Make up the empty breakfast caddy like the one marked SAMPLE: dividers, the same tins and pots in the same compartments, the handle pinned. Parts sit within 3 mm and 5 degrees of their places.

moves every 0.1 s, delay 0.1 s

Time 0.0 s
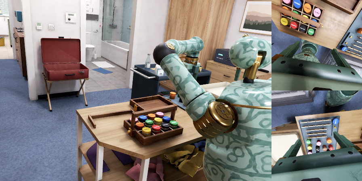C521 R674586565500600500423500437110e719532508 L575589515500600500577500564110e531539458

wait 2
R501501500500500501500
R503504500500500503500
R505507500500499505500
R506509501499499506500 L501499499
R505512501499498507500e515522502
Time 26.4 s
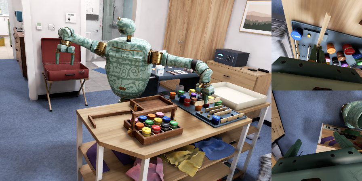C521 R381600607494598481559519579110e359557685 L622630562525596514447501585005e620581625

L434500510500499502500
L435500514e492494485
Re501498501 L435501518e489491482
L436502521
L437502524
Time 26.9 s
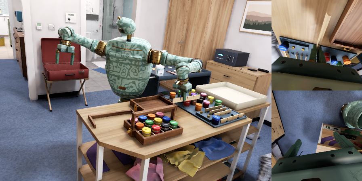C521 R381600607494598481559519579110e359556685 L587630567524596514446501584005e616578617

L438503527501500502500
L440503531500500502500
L442504533e477487474
L443506534e471487471
L449509531
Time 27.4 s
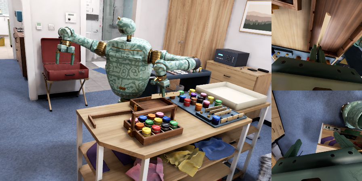C521 R381600607494598481559519579110e359557685 L554631580523596513446501584005e606574604

L457513527501500502500
L471516519
L484517511
L494513505
L498508502
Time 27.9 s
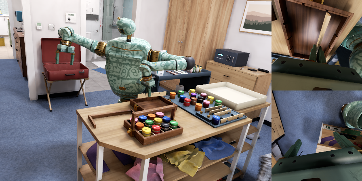C521 R381600607494598481559519579110e359557685 L535638590522597514446500584005e593573592

hold
L500501501
hold
hold
hold
L500504500500499500500
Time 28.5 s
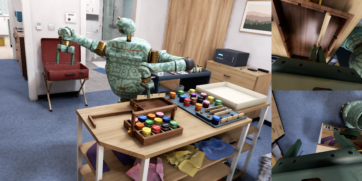C521 R381600607494598481559519579110e359557685 L534640590521597514446500584005e593574592

L500508499
L500507499
L500505499
L500503500
L500503501
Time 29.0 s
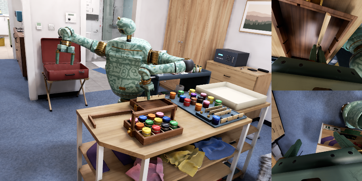C521 R381600607494598481559519579110e359557685 L534644590521597514446500584005e593576591

hold
L500501501
L499501502
L499502502
L500503502
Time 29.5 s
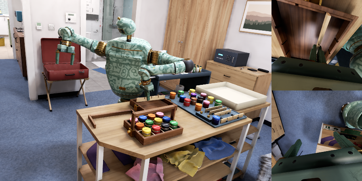C521 R381600607494598481559519579110e359557685 L534645590522597514446500584005e592577591

L501503502501499499500
L502503501
L502503501501499499500
L502503500501499499500
L502503500
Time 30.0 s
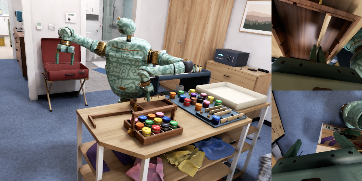C521 R381600607494598481559519578110e359557685 L535646590523596515446500584005e592577590

L502503499501500499500
L502503498501500498500
L502504499
L500504500
L500504501500500499500
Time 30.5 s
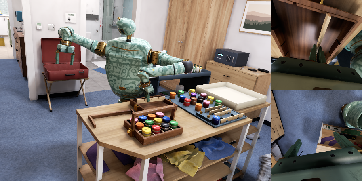C521 R381600607494598481559519579110e359557685 L535648590524596517446499584005e591578590

L500504501
hold
L500501501
hold
hold
L500505501501500499500
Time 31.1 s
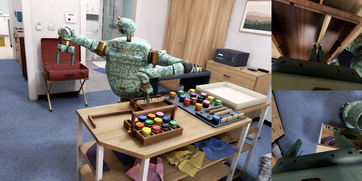C521 R381600607494598481559519579110e359557685 L535649590525595517446500584005e590579589

L500510501501500498500
L500510500501500498500
L500506500501500499513
hold
L500500501
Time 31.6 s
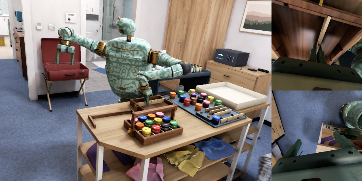C521 R381600607494598481559519579110e359557685 L535653590527594518446499584016e588581588

hold
L500498500
L500489500
L500477500
L500463501
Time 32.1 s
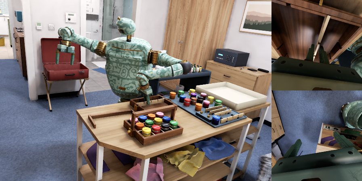C521 R381600607494598481559519579110e359557685 L535650590527594518446499584018e588580588

L500454500
L500452500500500499500
L500456500
L500467501
L501478501
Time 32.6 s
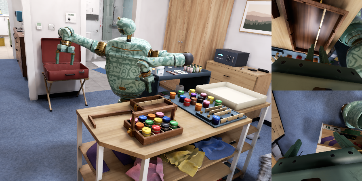C521 R381600607494598481559519579110e359557685 L534627590527594518446500584018e590566591

L501489500
hold
hold
L500500501
hold
hold
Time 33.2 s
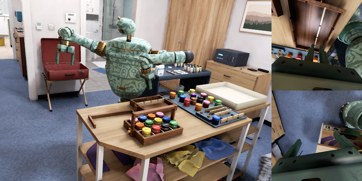C521 R381600607494598481559519579110e359557685 L535623590528594518446500584018e590562592

R500502500e498508498 L500502500e500502500
R500510500e495522495 L500509500e499504499
R499519499501500500500e493533493 L500518499e498509497
R499525499e493537493 L500524499e498514496
R500526500e493538494 L500525500e498517495
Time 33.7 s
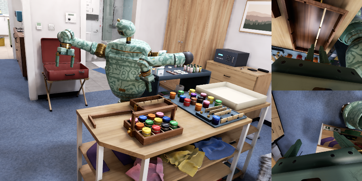C521 R381606607494598482559518579110e357565683 L534629590528594518446500584018e589564591

R500521501e494533495 L500521500e499515496
R500516501e495530495 L500517501e500514497
R501511502e496528495 L501512502e501512498
R500505502499500500500e497519497 Le500504500
Re499507499
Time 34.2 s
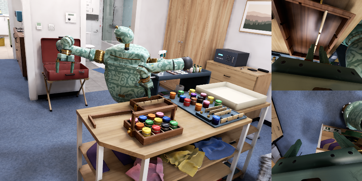C521 R381616607494598482559518579110e354583680 L534639590528594518446500584018e589572589

R501498502
hold
hold
L506496494
L513492486
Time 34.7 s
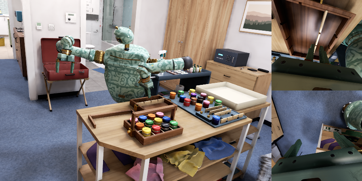C521 R381615607494598481559519579110e354585680 L535639590528594518446500584018e589572589

L522492475
L529494466500500499500
L535496459500500498500
L539496455500500498500
L541496454
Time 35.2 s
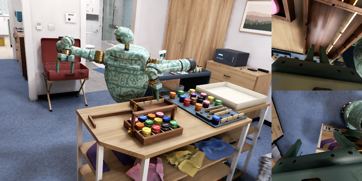C521 R381615607495598481559519579110e354585680 L550635573528594519446499584018e597575595

L543497455500501498500
L545497458
L548497461500500498500
L551498465500500498500
L554498470500501498500
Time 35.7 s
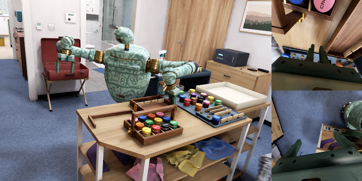C521 R381615607495598481559519579110e354585680 L575634552530593521446499584018e602580597

L557498475500501498500
L559499480500501498500
L560499486500500497500
L561500491
L562500496500501498500
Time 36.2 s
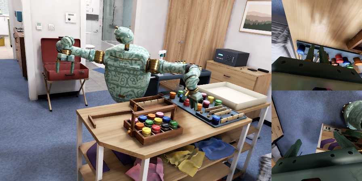C521 R381615607495598481559519579110e354585680 L606633542532592522446499584018e605585599

L562501501500501498500
L562501507
L562502512500500498500
L560502517500501498500
L559502520500501498500
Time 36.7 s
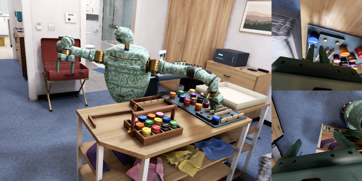C521 R381615607495598481559519579110e354585680 L639634546534591523446499584018e609590604

L558502520500500498500
L557503520500500498500
L550506518500501498500
L540509514500501498500
L526511509
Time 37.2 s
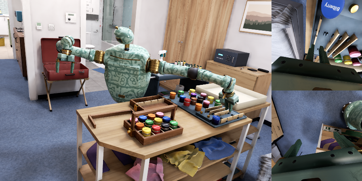C521 R381615607495598481559519579110e354585680 L667637558535591523447499585018e612593608

R500500500 L513511503
L505507501
L501502500500500499500
hold
hold
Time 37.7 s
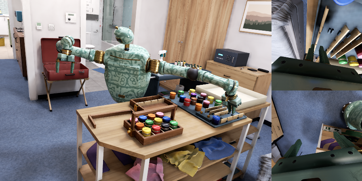C521 R381615607494598481559519579110e354585680 L672641560537590523447500585018e611594606

hold
L501508500
L501517501
L501523500
L501524500
L500520500
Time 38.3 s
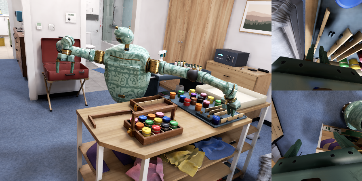C521 R381616607494598481559519579110e354585680 L672647560537590523447500585018e611596606

L500514500
L499509500
L499505500500501500483
hold
hold
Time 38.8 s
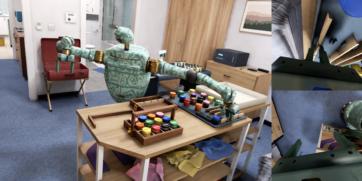C521 R381616607495598481559519579110e354584680 L673654559538590523447501585018e611598606

L501504500500500501500
L501502500
L501493500498501501500
L500480499496501502500
L498462499494501503500
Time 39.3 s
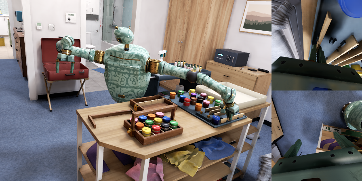C521 R381616607495598481559518579110e354585680 L672653559537590522447501585004e611598607

L491453497493502504500
L473458494491503506500
L455468491489503508500
L443480490489502508500
L437490489489502509500
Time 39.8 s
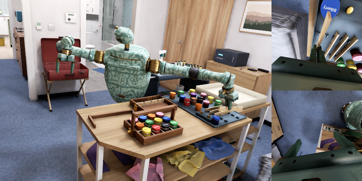C521 R381615607494598481559519579110e354585680 L661633556530595506451510586004e617595618

L435496490490502509500e506508515
L435497492492502509500
L434497496494502508500
L434497500495501507500
L434499504497501505500
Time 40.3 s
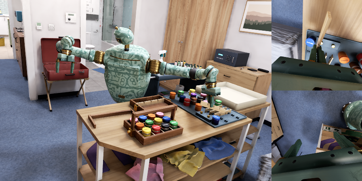C521 R381616607495598481559518579110e354585680 L627630550517598489452518586004e620598625

L435499507499500504500
L436500511501500503500
L436501515503499502500
L438501519504499501500
L440502522505499500500e489490477
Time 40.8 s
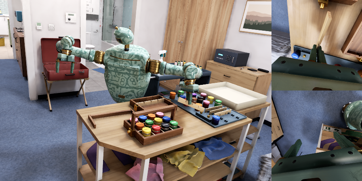C521 R381615607494598481559519579110e354585680 L593630553512598487451517585004e619597621

L441503526507498497500
L442503529509498495500
L444504531510498494500
L446505532510498493500
L453508531511498492500
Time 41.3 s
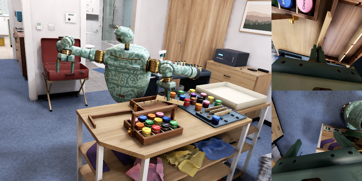C521 R381616607494598481559518579110e354584680 L561632566518598501449509585004e610592605

L461511527511498492500e465468470
L475514518509498492500e471470479
L488514510507498493500e477486485
L496512505505499496500
L499506502502500498500
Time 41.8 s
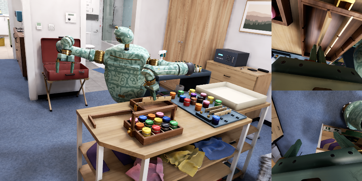C521 R381616607494598481559519579110e354585680 L543639577532593519446501584004e594582590

hold
L500500501
hold
L501500500
hold
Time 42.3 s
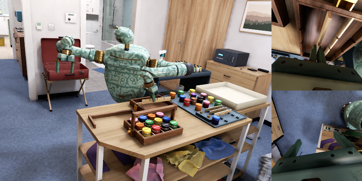C521 R381616607494598481559519579110e354584680 L543640577534592521446501584004e592582588

hold
hold
L501501500501499500500
L501503500
L501504500
L500504500
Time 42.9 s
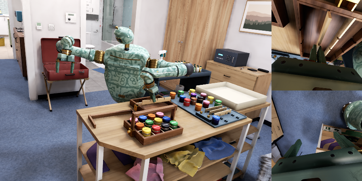C521 R381616607494598481559519579110e354584680 L544641577533592522446500584004e593582588

L500503501500500501500
L500503501499500501500
L500502501
L500501502
L499501502500500501500
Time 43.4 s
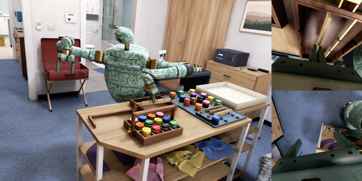C521 R381616607495598481559519579110e354584680 L543643577533592521446500584004e593584588

L499502502
L500503502
L501503502501499499500
L502503501501499498500
L502503501501499498500
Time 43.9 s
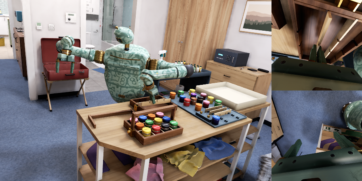C521 R381616607494598481559519579110e354584680 L544645578533592522446500584004e593584588

L502503500
L502502500501500499500
L502503499
L502503498
L501503499
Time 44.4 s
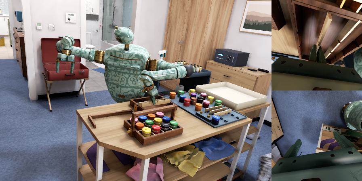C521 R381616607495598481559519579110e354584680 L544646577534591523446499584004e592585588

L500503500500500499500
L500504500500500499500
L500504501501500499500
L500502501
hold
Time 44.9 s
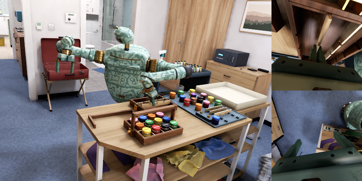C521 R381616607495598481559519579110e354584680 L544648577536590524446499584004e591585587

hold
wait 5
L500503501499500499500
L500507501
L500509501500500499500
L501508501
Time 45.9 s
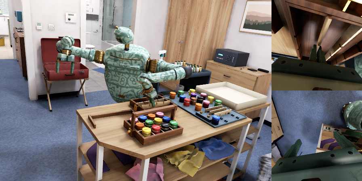C521 R381616607495598481559519579110e354584680 L544650577537590524446501584004e591586586

L501505500500500499500
L501503500500500499513
hold
L500500501
hold
L500498501
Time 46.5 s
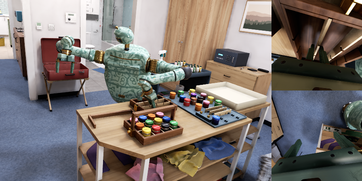C521 R381616607494598481559519579110e354584680 L544652577538589524446501584017e590587585

L500490500
L500481500
L500473501
L501470501
L500475500
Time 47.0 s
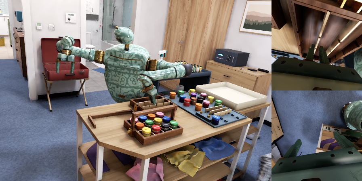C521 R381616607494598481559519579110e354584680 L544643578538589524446501584017e590583586

L500483500
L500491500
hold
hold
hold
B500500503
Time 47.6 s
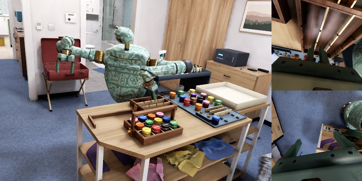C521 R381616607495598481559519579110e354584680 L544637577538589524446501584017e590578588

B500501513
L501500501 B500501527
B499502541
B499502553
B499503562
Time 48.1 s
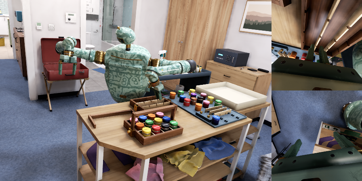C521 R391616597496598481551518584110e356584669 L555637582536589528438501578017e598578595

B499503568
B499503573
B499503574
B499503573
B499503568
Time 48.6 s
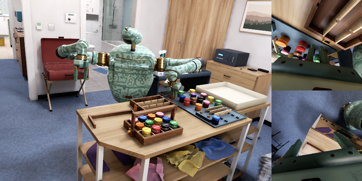C521 R422616572502598480528518594110e369584634 L584637602527589536419501559017e622578624

B499503560
B499502551
B499502539
B500501525
B500501511
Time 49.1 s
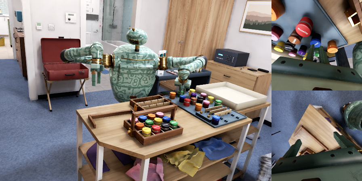C521 R448616560505598481509518598110e386584609 L602637621520589541410501543017e635578652

hold
hold
hold
hold
L504498496491502503500
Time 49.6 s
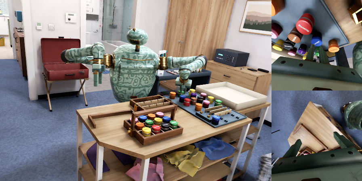C521 R449616560505598481508519598110e387584607 L603637622520589541409501542017e636578655

L510496491482505506500
L522495485477509508500
L535495478476513508500
L545494473478516506500
L551494472481517504500
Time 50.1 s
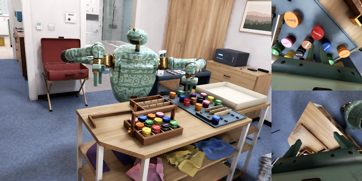C521 R449616560506598481508519598110e387584607 L614635614513599504416508554017e642587671

L554496473488517501500
L555499474495516498500
L555503474501516497500
L553506475503515499500
L546510480505513501500
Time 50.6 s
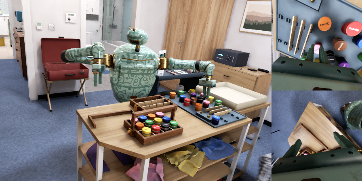C521 R449616560506598481508519598110e387584607 L644635601510599489436515576017e644592679

L536512485507511503500
L522514491507507505500
L509513496507503506500e495498482
L502508499
L500502500501500501500
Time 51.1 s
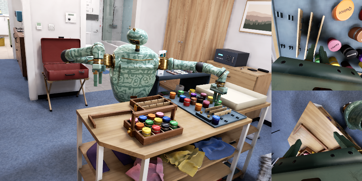C521 R449615560505598481508519598110e387584607 L658641595500600499447501585017e642593667

hold
hold
hold
hold
L499507500
L499516499501501500500
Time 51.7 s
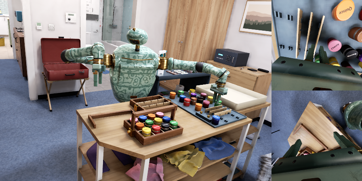C521 R449616560506598481508519598110e387584607 L658642595500600499447500585017e642593666

L499522499
L499523499
L499519500
L499513501
L500507501
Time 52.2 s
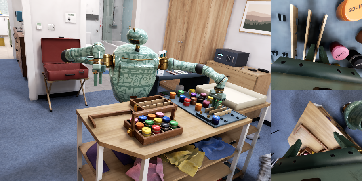C521 R449616560506598481508519598110e387584607 L658653595500600501447499585017e642596665

L500504501500500499483
hold
hold
hold
L500498500
L500489500
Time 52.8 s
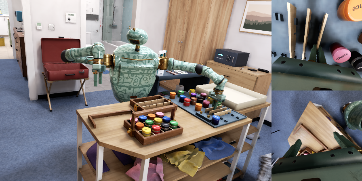C521 R449616560506598481508519598110e387584607 L657654595501600501447500585004e642597665

L500477500
L499464501
L494455501500502500500
L477457501500510501500
L459465501500518501500
